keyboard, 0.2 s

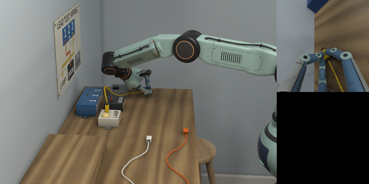R 44 684 1905, 61 61 51, -47 80 -38, 7, tips 0 -3 144, 15 7 145, -14 6 145. Base. Camera 1557, 0 34 94, 100 0 0

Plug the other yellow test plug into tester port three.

> a9 r21 s4 k1 e1 j6 x7 thumb 0 -2 1 index -2 -1 -2
